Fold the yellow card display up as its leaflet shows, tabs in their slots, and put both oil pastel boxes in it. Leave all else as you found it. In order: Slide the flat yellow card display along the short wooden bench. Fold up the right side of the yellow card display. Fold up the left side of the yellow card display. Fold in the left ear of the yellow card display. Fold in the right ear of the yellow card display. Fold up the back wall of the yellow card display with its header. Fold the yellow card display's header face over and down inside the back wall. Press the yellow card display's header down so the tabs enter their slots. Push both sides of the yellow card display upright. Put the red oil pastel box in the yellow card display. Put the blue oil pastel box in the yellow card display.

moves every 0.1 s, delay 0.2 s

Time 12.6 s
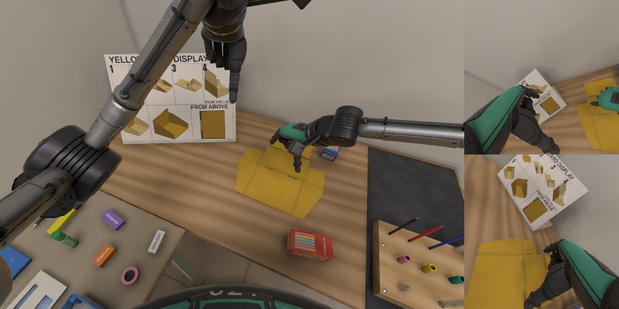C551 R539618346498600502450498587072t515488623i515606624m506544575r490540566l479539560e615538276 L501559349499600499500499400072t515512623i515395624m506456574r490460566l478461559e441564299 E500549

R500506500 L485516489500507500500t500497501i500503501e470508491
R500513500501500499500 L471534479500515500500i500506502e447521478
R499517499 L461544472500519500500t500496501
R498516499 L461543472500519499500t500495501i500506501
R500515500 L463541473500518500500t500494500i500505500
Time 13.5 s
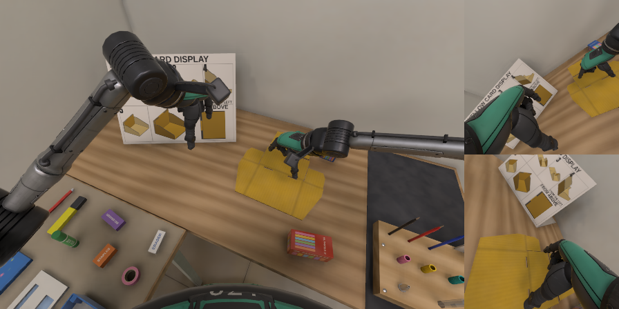C551 R539628346499600502450498586072t515488623i515606624m506544575r490540566l479539560e613543278 L480585333500600500463500407057t515503624i515405626m506456574r490460566l478461559e404579272 E500549

R500509500 L472531480500513500500t500495500i500503500
R500508501 L473531481499513500500t500481500i501518500m500500497r500499498l501500498
R500509500 L474530481500513500500t500498499i500503496m500500499r501500500l501500500
R500509500 L474530481500513500500t500499493i500501492m500500501
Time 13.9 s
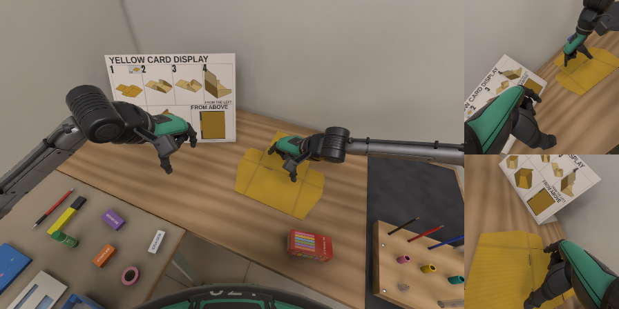C551 R539632346499600502450498586072t515488623i515606624m506544575r490540566l479539560e613545278 L468598325500600500445500416048t515496625i515410626m506456574r490460566l478461559e390574253 E500549

R500508500 L476528482500512500500t500497498i500501500m500500501r500500499l500500501
R500505500 L484518489500508499500t501482498i501517500m500500497r500500497l500500498
L493507496t500503498i500498497m500500501r499500500l500500501
Lt500501500i500499499m500500501r500500501l500500501
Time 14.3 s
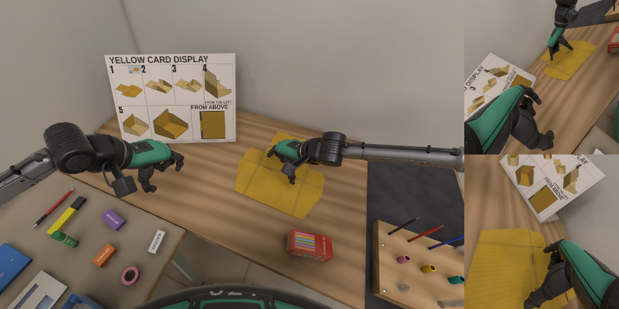C551 R539636346499600502450498587072t515488623i515606624m506544575r490540566l479539560e612547279 L458610318500600501431500428035t515488622i515418623m506456574r490460565l479461559e380563242 E500549

Lt501492501i501507498m500500499r500499499l500500499
Lt499506498i499495498m500500501r500500501l500500501
R500500498 Lt500504499i500496500m500500501r500500501l501500500
R499500496 Lt500496500i500504499m500500498r500500499l500500499
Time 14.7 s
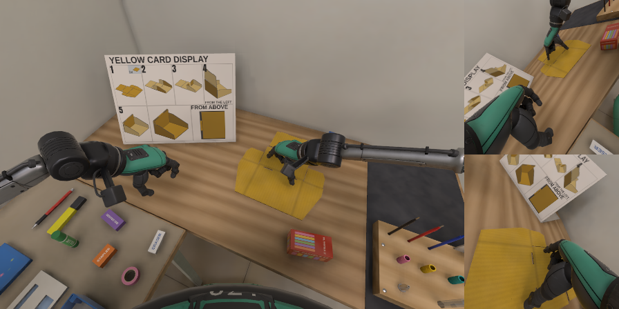C551 R539636346499600502450497586072t515488623i515606624m506544575r490540566l479539560e612547278 L457610317500600501430501428024t516481622i516427621m506456573r490459564l479461558e380563241 E500549

R498501495 Lt501480497i502519494r500500497l501500497
R499501496 Lt501483497i502516494m500500497r500500497
R499502496 Li501507496m500500497r500500497l501500497
R499501496 Lt499518499i499486498m500500503r500500502l500500502
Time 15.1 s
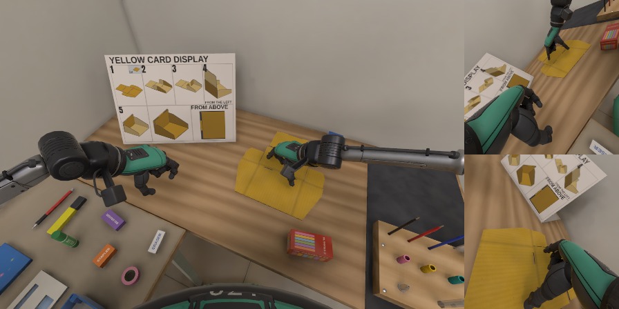C551 R539636344499600503450497586072t515488623i515606624m506544575r490540566l479539560e612547278 L457610317501600500430501428013t516473620i517434616m506456571r490460563l479461557e380563241 E500549

R498501495 Lt498515492i498484493m500500504r500500502
R498501495 Lt498516495i498482502
R499503497 Lt499510500i499489506r500500502l500500502
R500504499 Lt499507504l500500501
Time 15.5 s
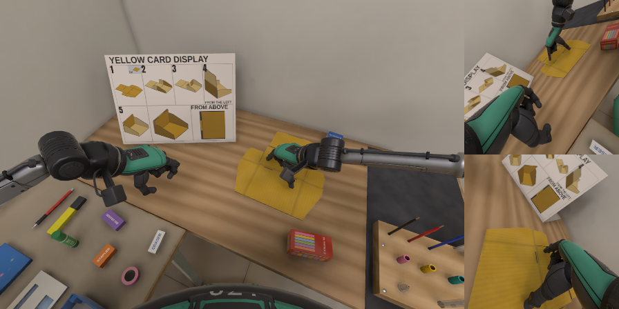C551 R538637343499600502450497586072t515488623i515606624m506544575r490540566l479539560e612548277 L458610317501600500430501428028t515483615i516423611m506457573r490460564l479461558e380563241 E500549

R500505500 Lt499503502
R500505500 Lt499501501
R500505500 Lt501501500
R500505500
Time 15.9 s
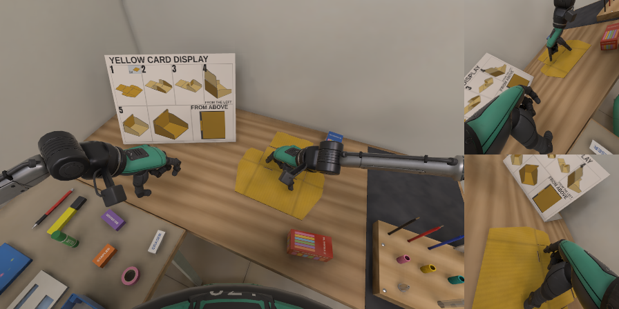C551 R538638342499600502450497586072t515488623i515606624m506544575r490540566l479539560e612549277 L458610317501600500430501428041t514491617i515415618m506456574r490460566l479461560e380563241 E500549

R500505500 Lt501500500
R500505500
R500505500
R500505500
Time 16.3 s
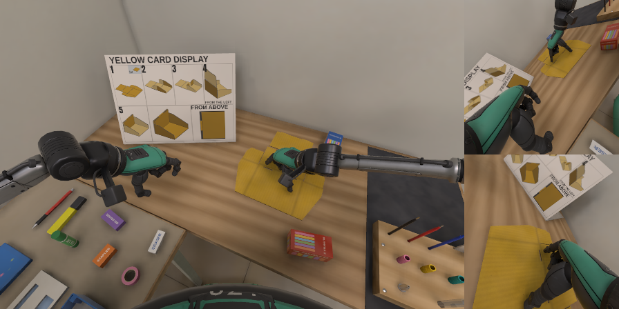C551 R538641342499600502450497586072t515488623i515606624m506544575r490540566l479539560e611550278 L458610317501600500430501428041t515492617i515415618m506456574r490460566l479461560e380563241 E500549

R500499500
hold
Rt501502501
hold
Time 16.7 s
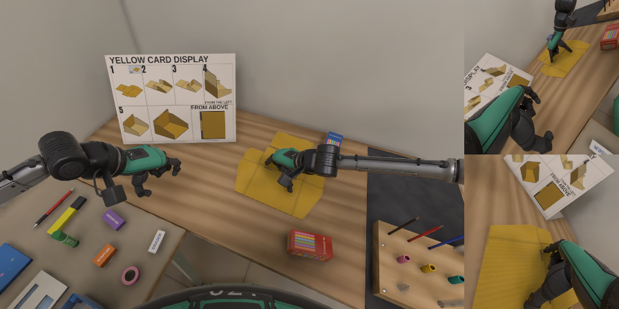C551 R538641342499600502450498586073t515487623i515606624m506544575r490540566l479539560e611550278 L458610317501600501430501428041t515492617i515415618m506456574r490460566l479461560e380563241 E500549

hold
hold
R500502500
R500504500
R495505501
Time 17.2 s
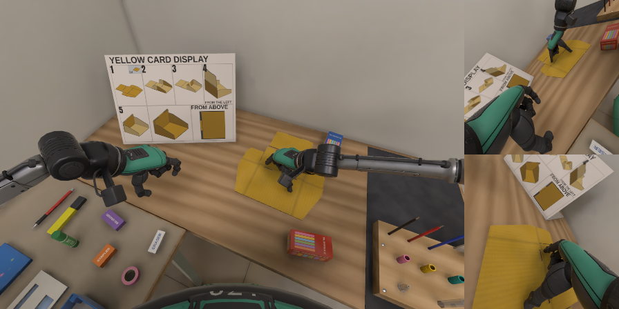C551 R538641342499600502450498586072t515487623i515606624m506544575r490540566l479539560e611551278 L458610317501600501430501428041t515492617i515415618m506456574r490460566l479461560e380563241 E500549

R484506502500499500500
R473505503500498501500
R468504501500498501500t504506503
R468505498500498500500t505508503
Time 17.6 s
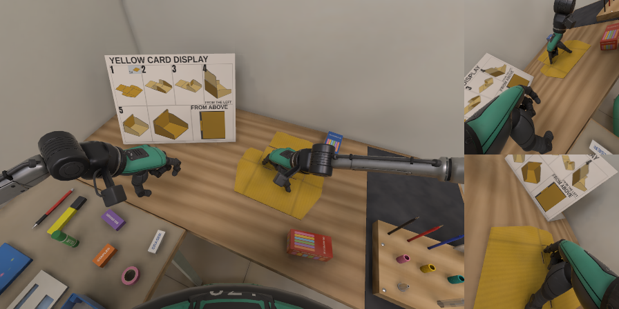C551 R532642343499600502449498586077t512483621i515606624m506544575r490540566l479539560e608552281 L457610317500600501430501428041t515492617i515415618m506456574r490460566l479461560e380563242 E500549

R469505493501497500500t505509503
R470505487501497501500
R472505481501496501500t506510504
R474505478500495501500t508510504i501498501
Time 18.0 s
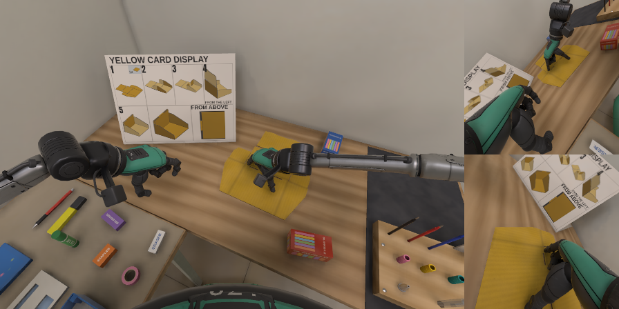C551 R520642341500600502445498584076t511484621i515607623m506544575r490540566l479539560e602556285 L458610317500600501430501428041t515492617i515415618m506456574r490460566l479461560e380563241 E500549

R476506477500494501500t510510504
R479506477501492501500t511510504
R484506479501490501500t512509503i502497501
R490506483500488502500t513508503
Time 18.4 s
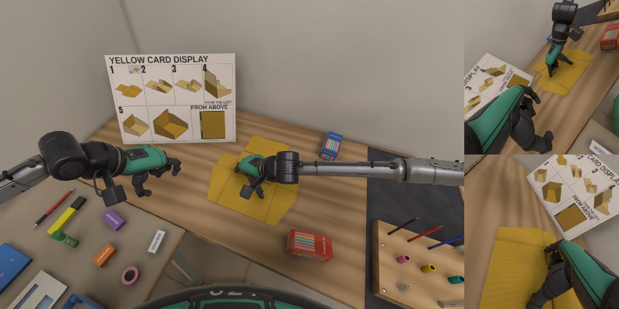C551 R511641333500600502438499578073t510488622i515606623m506544575r490540566l479539560e599558287 L458610317501600501430501428041t515492617i515415618m506456574r490460566l479461560e380563241 E500549

R495506489500487502500t514508503
R498506494500487502500
R500506496500487501500t512506502
R501506497500489502500
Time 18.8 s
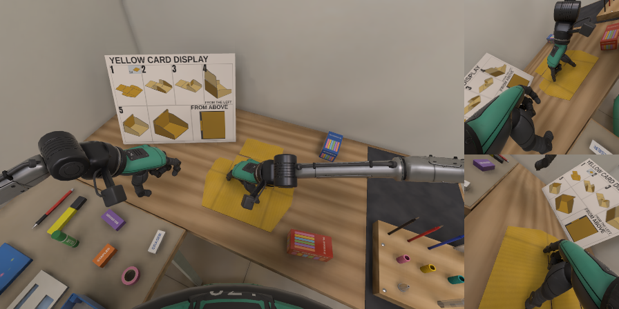C551 R508641329500600501425499566070t515489624i516604624m506544575r490540566l479539560e599555288 L458610317501600501430501428041t515492617i515415618m506456574r490460566l479461560e380563241 E500549

R502506498501494502500i499500500
Rt507505501
Rt505504501
Rt504504501i500501500
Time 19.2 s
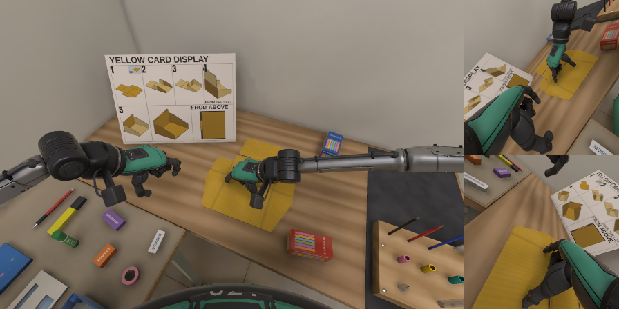C551 R508641329499600501418499558069t520490624i515605624m506544575r490540566l479539560e599551290 L458610317501600501430501428041t515492617i515415618m506456574r490460566l479461560e380563241 E500549

Rt503503501
Rt502503501
Rt502502501
R501506499500500500500t501502501
R501505499498500498500t501501500
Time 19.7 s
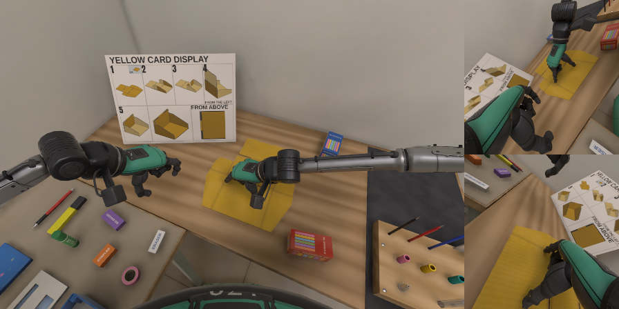C551 R508641329499600501418499558070t519490624i515606624m506544575r490540566l479539560e599551290 L458610317501600501430501428041t515492617i515415618m506456574r490460566l479461560e380563241 E500549

R501505500498500498500t500501500
hold
R502505499t499500500
Rt498500500
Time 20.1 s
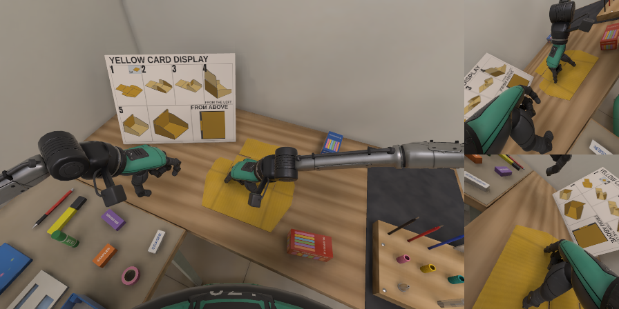C551 R508641329501600499418501558070t518490624i515606623m506544575r490540566l479539560e597550291 L458610317500600501430501428041t515492617i515415618m506456574r490460566l479461560e380563241 E500549

Rt498499500
Ri500498501
Rt498498500
Rt498498499
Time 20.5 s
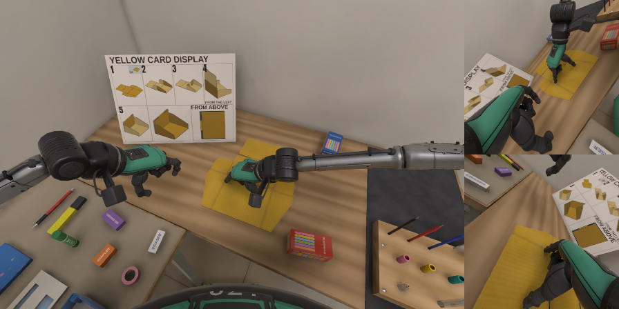C551 R508641329501600500418501558071t517490624i515606623m506544575r490540566l479539560e598551291 L458610317501600501430501428041t515492617i515415618m506456574r490460566l479461560e380563242 E500549

R502506500t497498499i501498501
R498506493499497499500
R493506483499494499500t497498499
R491506478499491499500
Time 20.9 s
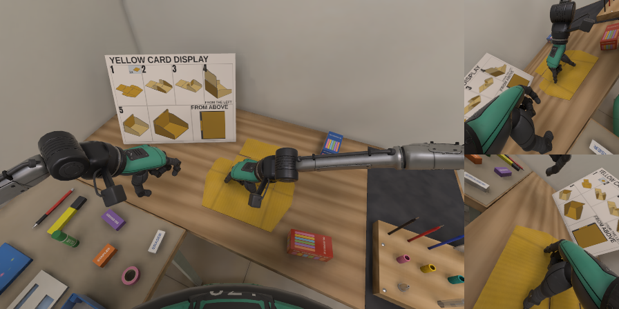C551 R508641329501600500418501557071t516489623i514606623m506544575r490540566l479539560e597551291 L458610317501600501430501428041t515492617i515415618m506456574r490460566l479461560e380563242 E500549

R493506480499489499500i503498501
R497506485499487499500t501498499i504498501
R500506489499486499500t502498500
R503506493498486499500i504496502
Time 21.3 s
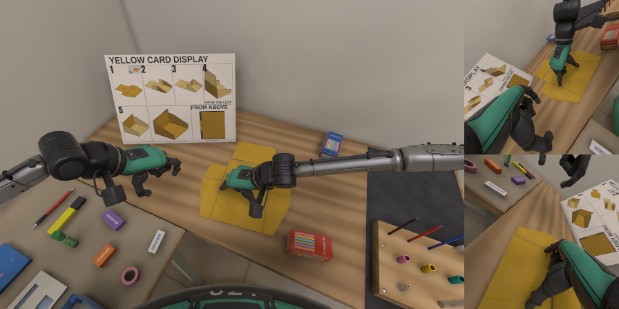C551 R505641322501600500411500545073t513487622i513607623m506544575r490540566l479539560e597550292 L457610317500600501430501428041t515492617i515415618m506456574r490460566l479461560e380563241 E500549

R505506494498486499500t502499500i505496502
R505506496499489499500
Rt499500500i505496502
hold
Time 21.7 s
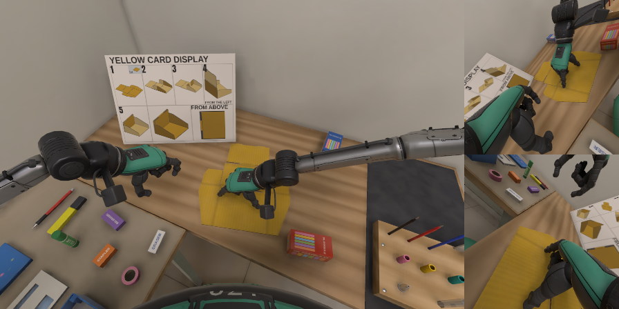C551 R506641320500600501404500529074t517486623i514607623m506544575r490540566l479539560e594543295 L458610317501600501430501428041t515492617i515415618m506456574r490460566l479461560e380563241 E500549

Rt497501500i505495502
Rt496501500
R502503497
R502498497t495502500
R501491498i503495502
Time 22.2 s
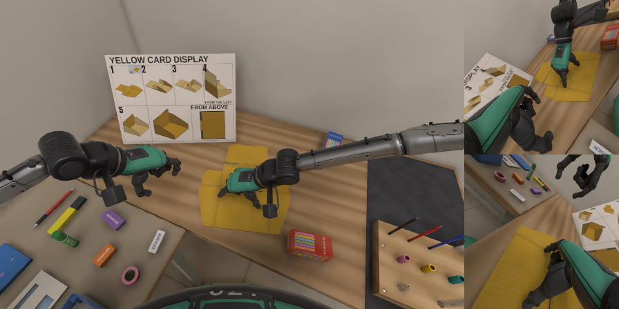C551 R506641320500600500404500529074t517487623i515607623m506544575r490540566l479539560e594542295 L458610317501600501430501428041t515492617i515415618m506456574r490460566l479461560e380563241 E500549

R500483499t499504501i500493503 L501500500t500500498i500501498
R512483496500503500500t502508501i497494501 L517507503502502498500t500495492i500505492
R529490491501508502500t502509503i497491502m500500499l500500499 L540518506503505496500t500494491i500506491
R541496487501512503500t501501501i497502499m500500499l501500500 L557525508505507495500t501490492i501509493
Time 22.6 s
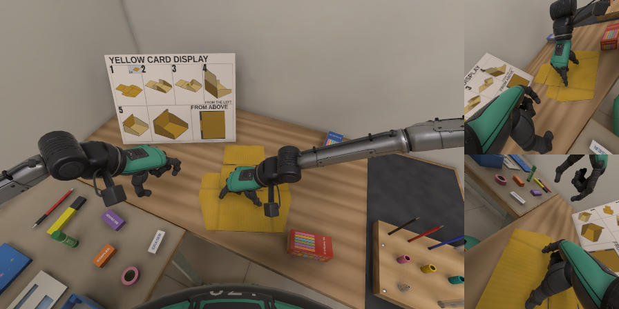C551 R506637320501600500404501528068t513490623i518601626m506544575r490540566l479539560e597538294 L458610317501600501430501428040t515491616i515416617m506456574r490460566l479461560e381565242 E500549

R544497487501513504500t501503500i499502498m500499500 L563526509506508494500t502489496i502511497
R544498487501513503500t500507499i499497498m500500501 L562527510506508494500t502489498i501510499
R542498487502512503500t500508499 L560528510506507494500
R536502488501511503500t500508495i500497497 L552529508505506495500t500501500i500505500
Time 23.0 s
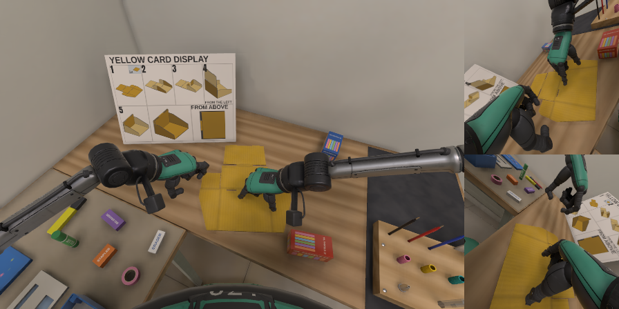C551 R522634315497600502410496543057t515497625i515594627m506543574r490540566l479539560e614542277 L480620321509599506424511436021t516479607i517428608m506456574r490460566l479461560e396584249 E500549

R529508491501509502500t500509490i500494490 L541531506504505495500t500502500i501505500
R519517494500505501500t501511483i501489482 L526534504503503497500t500501500i501505500
R510523497500502501500t501510487i501490485 L513537502502501498500t501497500i501505500
R503519499500501500500t500504492i500498492 L504528500t500496500i500505500
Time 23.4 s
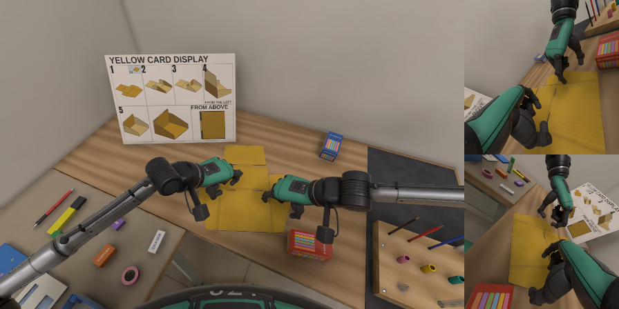C551 R536636311494600504417493556039t515510618i515584620m506544575r490540566l479539560e622544263 L501632324516598511420519443016t517476607i518435608m506456574r490460566l479461560e410593252 E500549

R500509500t500503497i500497498 L499513500t500495500i500505500
Rt500504499i501495499m500500498r500501499l500500499 L499502500t500495500i500505500
Rt499500500i500499500m500500499r500500499 Lt500496500
Rt500501500i500499500r500501500l499500500 Lt500496500
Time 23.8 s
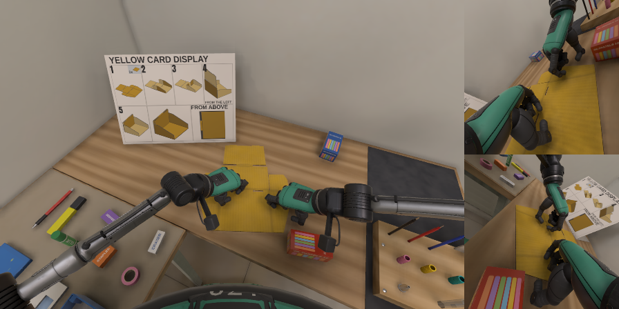C551 R537642310494600504418492557028t516518606i516577608m506544575r490540566l479539560e622547263 L503641324517598512420521444008t517472607i518441608m506457574r490460566l479461560e411594251 E500549

Rt500499500i500501500m500500501r500500501l500500501 Lt500496500
Lt500496500
Lt500496500
Lt500496500
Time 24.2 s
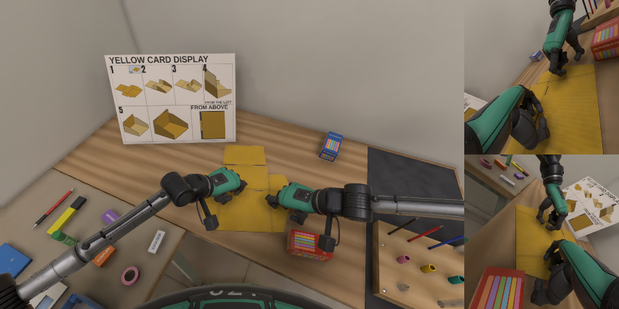C551 R537642310494600504418492557026t516519606i516575607m506544574r490540566l479539560e621547263 L503641325517598512420521444001t517466607i518443608m506457574r490460566l479461560e411594251 E500549

R502500502500497501500 L501500498500497500500t501499498i501503498
R504500506501493502500 L501500496500493500500t500501500i500501500
R504500507501494502500 L501501495500493500500t500501499i500502499
R502500504501497501500 L500500498t501496498i501505498m500500499r500500498l500500499
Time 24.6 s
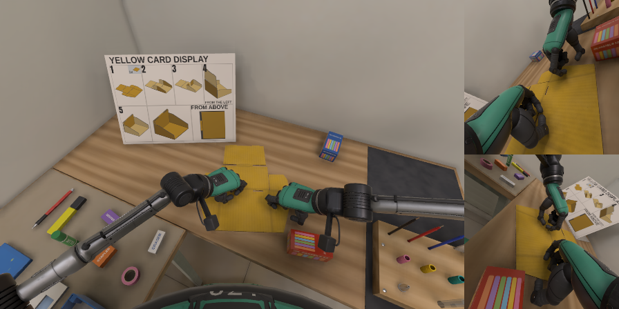C551 R538642311493600504416492554026t516518606i516575607m506544574r490540566l479539560e621545265 L503641324517598512421521442000t518463606i519445607m506457574r490460566l479461560e412595249 E500549

Lt500498500i500499500m500500501r499500500l501500500
Lm500500501r500500501l500500501
Lr500500501l500500501
L501503500500499500500
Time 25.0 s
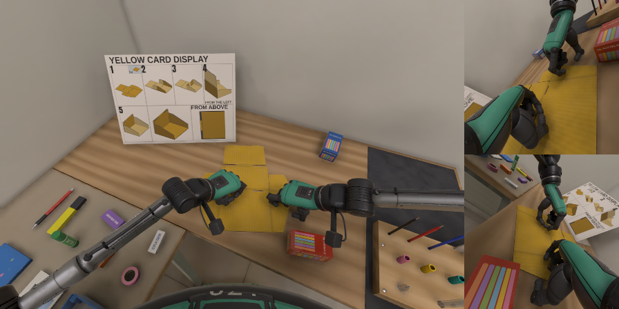C551 R538642312491599505414490550026t516518606i516575607m506544574r490540566l479539560e621543266 L503642323516598513424521438000t518461605i519446607m506457574r490460565l479461559e413596247 E500549

L503507499500498500500
L503510499500498500500
L501509499
L500507500
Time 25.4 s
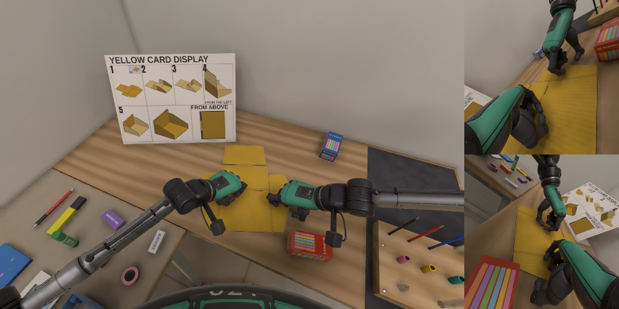C551 R538642312491599505414490551026t516518606i516575607m506544574r490540566l479539560e621543266 L504643323516598514425521437000t518462606i519444608m506457575r490460566l479461560e415597246 E500549

L500509500
L500510500
R500500501 Lt500501501
Lt501501502
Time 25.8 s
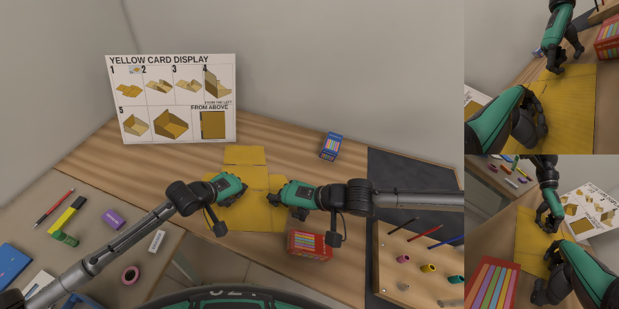C551 R539642312491599505414490551026t516518606i516575607m506544574r490540566l479539560e621543267 L504644324516598514426521436000t517461605i519444608m506457575r490460566l479461560e415597247 E500549

L499509500500500500500
hold
Lt501501502
R501501502 L500511500t501502503
R502503503499499499500 L500512500
R502504503
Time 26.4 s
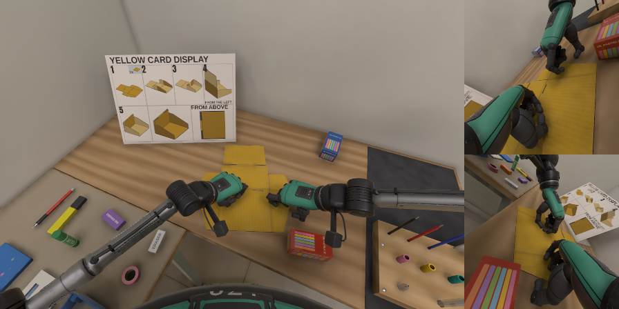C551 R539642313491599505414490551026t516518606i516575607m506544574r490540566l479539560e621543267 L504644324515598514426520436000t517461605i519444608m506457575r490460566l479461560e415597247 E500549

R502505504499498500500
R502506503500499500500
R501506503
R501506501 Lt501502503
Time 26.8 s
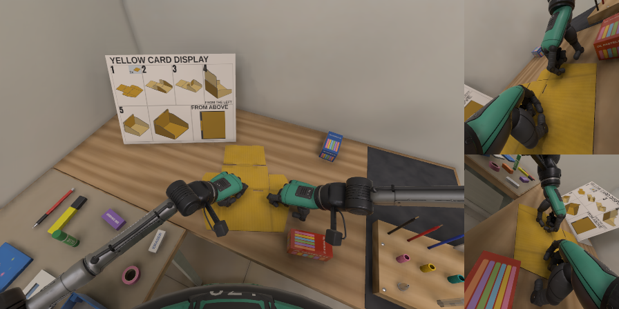C551 R539644313492600505413490549026t516518606i516575607m506544574r490540566l479539560e619542270 L504644324515598514426520436000t518461606i519444608m506457575r490460566l479461560e416597247 E500549

R501505501
R501501501 Lt501503504
hold
hold
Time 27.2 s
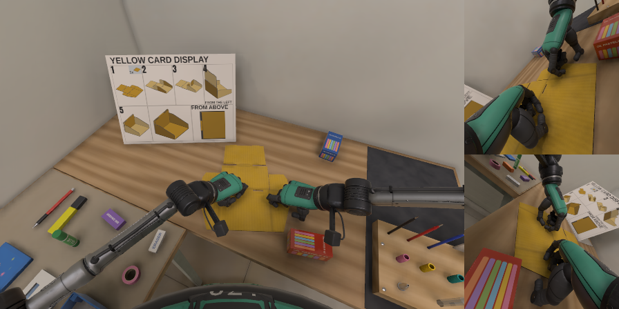C551 R539645313493600505413491549026t516519606i516575607m506544574r490540566l479539560e620543270 L504644324515598514426520436000t517461606i519444608m506457575r490460566l479461560e416597247 E500549

hold
Lt501504504
hold
R498501503
R495500504
R491500505
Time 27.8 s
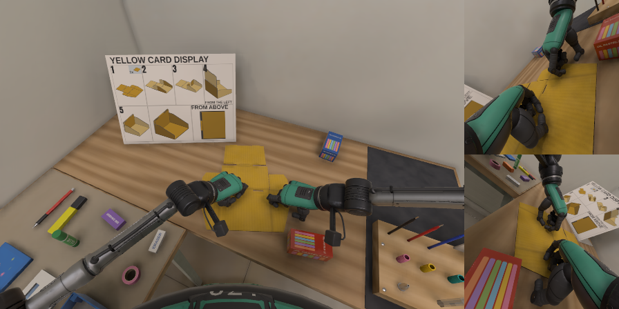C551 R539645313492600505413491549026t516518606i516575607m506544574r490540566l479539560e619543269 L504644324515598514426521436000t518461606i519444608m506457575r490460566l479461560e416597247 E500549

R490501506
R492501506
R493500505t500501500
Lt501505504
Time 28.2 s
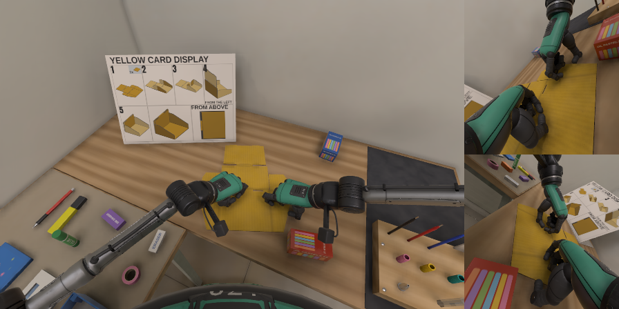C551 R536645315493600505413491549028t516517607i516575607m506544574r490540566l479539560e618545271 L504644324515598514426521436000t517461606i519444608m506457575r490460566l479461560e415597247 E500549

R496501503t500504499
hold
Rt501505498 Lt502504505
hold
Rt501506498
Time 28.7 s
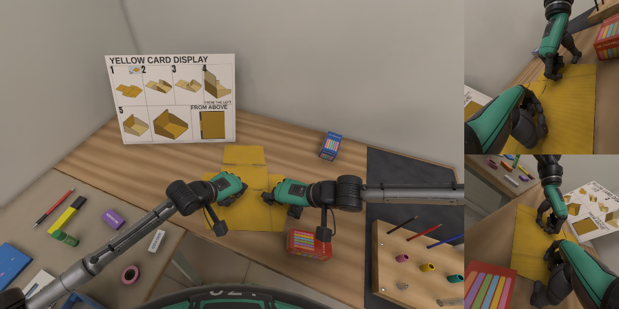C551 R535645315493600505413491549029t516516607i516575607m506544574r490540566l479539560e618545272 L504644324515598514426521436000t517462606i519444608m506457575r490460566l479461560e415597247 E500549

hold
Rt501506498
hold
R495500504500500500500t501507498
R495499504500500498500
R494498504500500496500t501507497 Lt502505505
R494496503500500496500
R494494503500500495500
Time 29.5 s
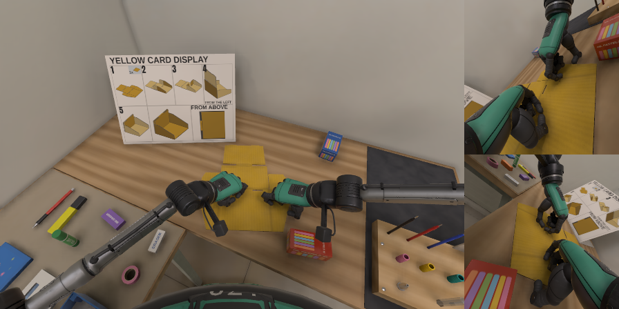C551 R536645315495600505413494549028t516517607i516575607m506544574r490540566l479539560e617545272 L504644324515598514426521436000t517462606i519444608m506457575r490460566l479461560e415597247 E500549

R494493503500499494500t501507496
R493493503500499493500 Lt503505505
R492493503499500492500
R492493502499500492500
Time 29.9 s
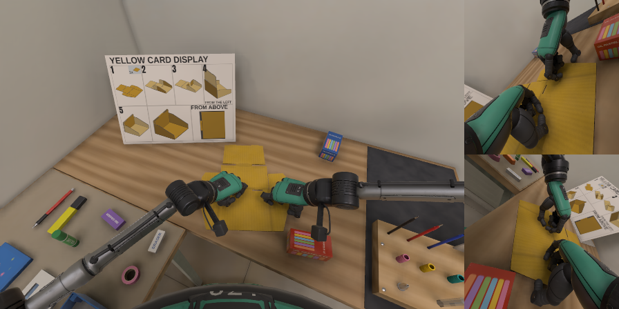C551 R536643315504600505413501549026t516519607i516575607m506544574r490540566l479539560e617545273 L503644324515598514426521436000t517462606i519444608m506457575r490460566l479461560e415597247 E500549

R492493502500500492500
R491493502500500492500
R491493502500500491500t502505496
R491494502500500491500t502504496
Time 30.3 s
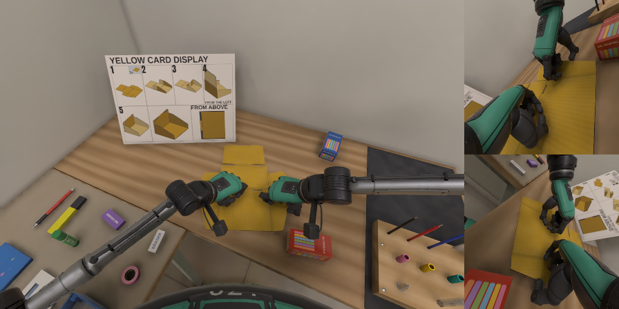C551 R535641315515599504413512549025t516519607i516575607m506544574r490540566l479539560e615544276 L503644324515598514426521436000t517462606i519444608m506457575r490460566l479461560e415597247 E500549

R492495502500500491500
R492497502500500494500
Rt502502497
R496500501500500499500t502502498
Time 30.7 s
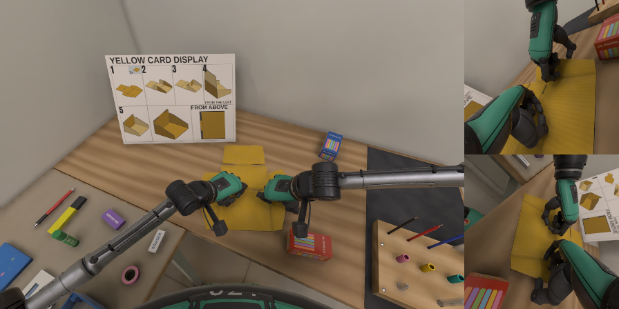C551 R534639315528596504415522548024t517521605i516575607m506544574r490540566l479539560e611544280 L504644324515598514426521436000t518462606i519444608m506457575r490460566l479461560e415597247 E500549

hold
Rt502501498
R496501502t503500499
R504500502496501505500
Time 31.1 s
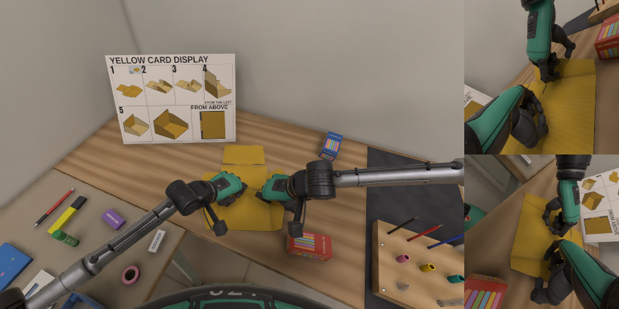C551 R534639315529596504416524549024t517521605i516575607m506544574r490540566l479539560e611544281 L504644324515598514426521436000t518462606i519444608m506457575r490460566l479461560e415597247 E500549

R512499502490502515500t503500499
R517502504492502521500t500499500
R517508505501502523500t497497501
R514514502507501521500t497497502
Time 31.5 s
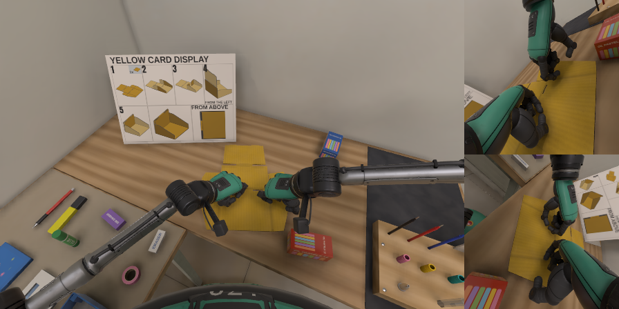C551 R537638315517598496414517548023t520521605i516575607m506544574r490540566l479539560e616541275 L504644324516598514426521436000t518461606i519444608m506457575r490460566l479461560e416597247 E500549

R508516501509500519500 Lt501506504
R501511501509500516500
R495505502507500512500
R492501501505500509500
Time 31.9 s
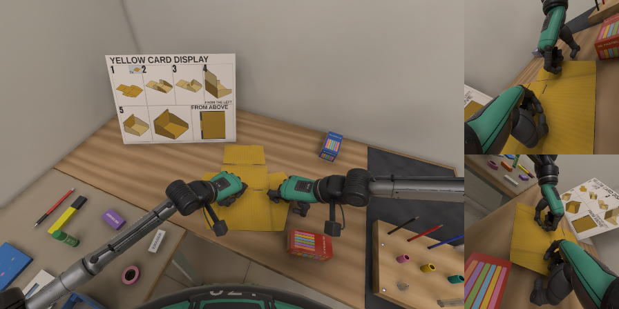C551 R540643316489599505414488549026t517518607i516575607m506544574r490540566l479539560e620544268 L504644324516598514426521436000t518461606i519444608m506457575r490460566l479461560e415597247 E500549

R490499501504500506500
R491499501502500504500
R493498501 Lt501505504
R494495502
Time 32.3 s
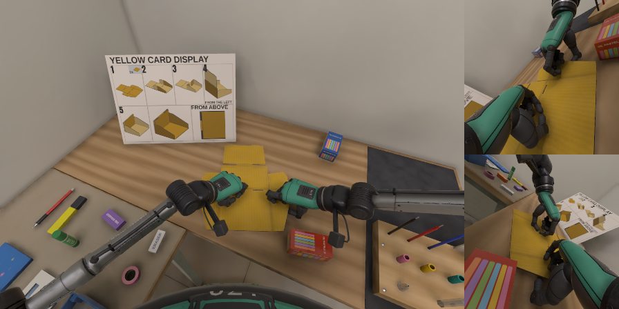C551 R536643315478597512416475548026t517518607i516575607m506544574r490540566l479539560e620547266 L504644324515598514426521436000t518462606i519444608m506457575r490460566l479461560e415597247 E500549

R493492501
R491488501
R488486501t500501499
R487487501500500501500i501495500
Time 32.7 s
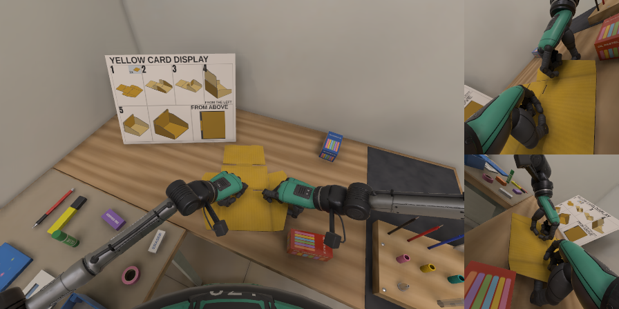C551 R533641316477597512416474548027t516518607i516575607m506544574r490540566l479539560e621549264 L504644324515598514426521436000t518462606i519444608m506457575r490460566l479461560e415597247 E500549

R487489500501500502500i500495500
R487492499503501505500t501500500i500495500
R486495499505501508500i500495500 Lt501504504
R486498499505500510500t501500500i501495500
